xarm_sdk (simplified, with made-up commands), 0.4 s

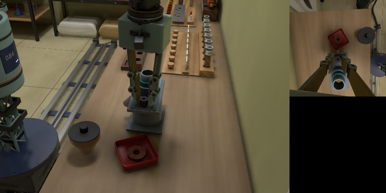R 832 -390 157, 0 0 -100, -99 17 0, 34. Camera 940 -1075 637, -13 81 -57, 99 16 1
arm.set_servo_cartesian([831.8, -389.8, 157.2, 179.9, 0.1, -99.8])
arm.set_gripper_position(163)

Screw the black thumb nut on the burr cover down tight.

arm.set_servo_cartesian([831.6, -389.9, 157.2, 179.9, 0.1, -60.7])
